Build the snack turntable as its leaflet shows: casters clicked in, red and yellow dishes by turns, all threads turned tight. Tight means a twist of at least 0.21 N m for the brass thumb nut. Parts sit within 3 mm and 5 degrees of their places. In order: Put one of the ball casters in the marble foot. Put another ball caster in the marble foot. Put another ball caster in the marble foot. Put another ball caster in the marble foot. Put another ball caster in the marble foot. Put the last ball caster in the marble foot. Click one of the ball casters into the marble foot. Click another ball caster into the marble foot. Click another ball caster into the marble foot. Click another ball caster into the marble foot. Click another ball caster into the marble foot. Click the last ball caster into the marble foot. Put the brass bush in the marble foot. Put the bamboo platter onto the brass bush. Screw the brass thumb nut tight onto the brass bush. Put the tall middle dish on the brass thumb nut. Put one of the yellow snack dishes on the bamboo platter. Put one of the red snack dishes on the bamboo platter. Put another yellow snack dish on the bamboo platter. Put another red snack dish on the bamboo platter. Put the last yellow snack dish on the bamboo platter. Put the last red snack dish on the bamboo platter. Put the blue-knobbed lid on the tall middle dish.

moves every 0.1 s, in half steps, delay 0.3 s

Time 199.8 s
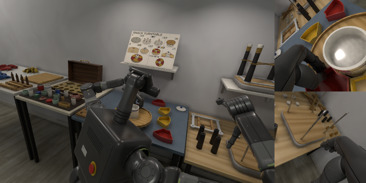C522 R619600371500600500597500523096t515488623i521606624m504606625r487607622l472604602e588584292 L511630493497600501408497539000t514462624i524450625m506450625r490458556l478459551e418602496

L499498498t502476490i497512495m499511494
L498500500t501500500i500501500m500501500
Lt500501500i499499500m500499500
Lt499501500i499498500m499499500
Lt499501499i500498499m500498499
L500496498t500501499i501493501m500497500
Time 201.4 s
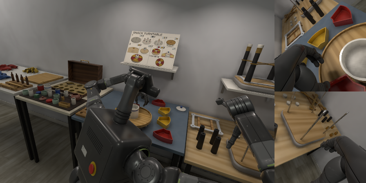C522 R619600371500600500597500523096t515488623i521606624m504606625r487607622l472604602e588584293 L522620495497600501408496540044t515483624i524424625m506424625r490459564l478460558e432597501

L616518523502504499500e611492503
L616520523e614494495
L614526522500504498500e618504490
L614524524500504498500e618504480
L606526522e620506472
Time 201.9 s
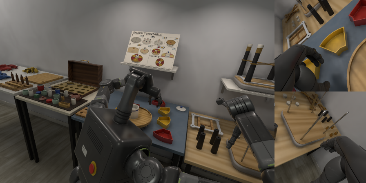C522 R618600371500600500597500523096t515488623i521606624m504606625r487607622l472604602e588584293 L549624501496600501410496543045t515483624i524424625m506424625r490459566l479461559e459594503

L594528519502504499500e611508466
L570526515
L547526510
L523514506
L508504502
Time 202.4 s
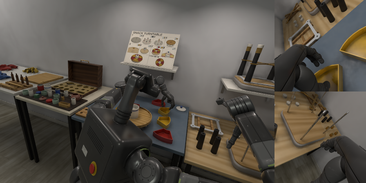C522 R619600371500600500597500523096t515488623i521606624m504606625r487607622l472604602e587583292 L574631506496600501411496546045t515483624i524424625m506424625r490459566l479461559e485595497

hold
hold
hold
hold
hold
